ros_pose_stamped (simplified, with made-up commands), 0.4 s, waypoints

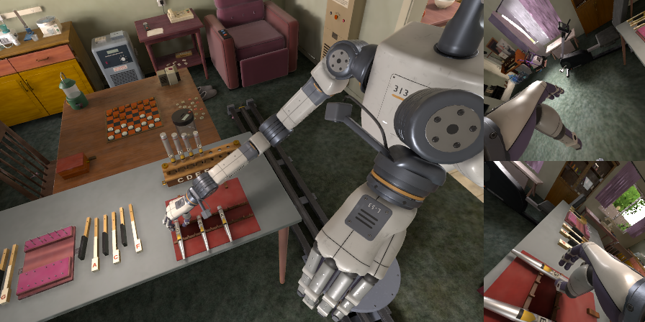R 631 -482 870, 18 -10 -98, 89 -40 20, 28, tips 15 25 124, 24 68 125, 6 68 125, -10 40 66, -21 39 60. L 573 88 1416, 0 0 -100, -100 0 0, 96, tips 15 12 123, 21 -106 124, 4 -106 125, -13 -107 122, -28 -104 102. Base. Camera 748 147 1816, -40 -55 -74, -74 67 -10
right_pose: {position: {x: 0.6308, y: -0.4822, z: 0.8701}, orientation: {x: 0.834, y: 0.541, z: 0.049, w: 0.091}}
right_gripper: {position: 0.0277}
right_thumb: {thumb_x: 0.0149, thumb_y: 0.0255, thumb_z: 0.1242}
right_index: {index_x: 0.0242, index_y: 0.0685, index_z: 0.1253}
right_middle: {middle_x: 0.0064, middle_y: 0.0678, middle_z: 0.1253}
right_ring: {ring_x: -0.0096, ring_y: 0.0403, ring_z: 0.0660}
right_little: {little_x: -0.0214, little_y: 0.0393, little_z: 0.0597}
left_pose: {position: {x: 0.5727, y: 0.0880, z: 1.4162}, orientation: {x: 0.707, y: -0.707, z: 0.000, w: 0.000}}
left_gripper: {position: 0.0960}
left_thumb: {thumb_x: 0.0151, thumb_y: 0.0120, thumb_z: 0.1231}
left_index: {index_x: 0.0211, index_y: -0.1057, index_z: 0.1242}
left_middle: {middle_x: 0.0040, middle_y: -0.1062, middle_z: 0.1253}
left_ring: {ring_x: -0.0125, ring_y: -0.1069, ring_z: 0.1215}
left_little: {little_x: -0.0281, little_y: -0.1044, little_z: 0.1022}
base: {forward: 0.0000, left: 0.0000, turn_left: 0.000}

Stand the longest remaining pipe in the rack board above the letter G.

right_pose: {position: {x: 0.6418, y: -0.4847, z: 0.8343}, orientation: {x: 0.827, y: 0.552, z: 0.058, w: 0.086}}
right_gripper: {position: 0.0280}
right_thumb: {thumb_x: 0.0151, thumb_y: 0.0258, thumb_z: 0.1242}
right_index: {index_x: 0.0242, index_y: 0.0685, index_z: 0.1252}
right_middle: {middle_x: 0.0063, middle_y: 0.0677, middle_z: 0.1252}
right_ring: {ring_x: -0.0096, ring_y: 0.0395, ring_z: 0.0655}
right_little: {little_x: -0.0208, little_y: 0.0394, little_z: 0.0593}
left_pose: {position: {x: 0.5721, y: 0.0879, z: 1.4164}, orientation: {x: 0.707, y: -0.707, z: 0.000, w: 0.000}}
